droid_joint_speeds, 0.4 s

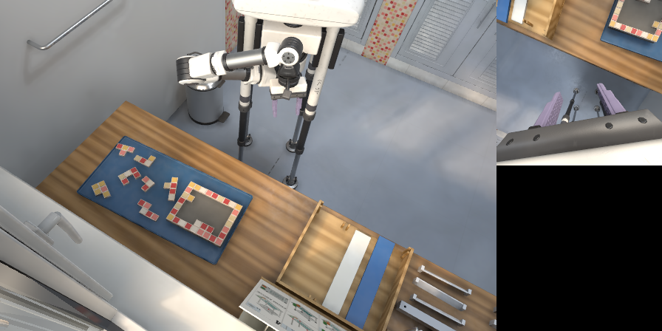R joints 70 99 -35 139 -49 107 70, 464 14 324, 18 10 -98, 22 -97 -6, 65. Torso joints 565. Base. Camera 1261 -64 1263, -52 -2 -85, -12 99 5

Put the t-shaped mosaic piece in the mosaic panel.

[1.33, -0.04, -0.34, 0.22, -0.38, -0.44, -0.49, 0.41, 0.000, 0.000, 0.000, 0.000]
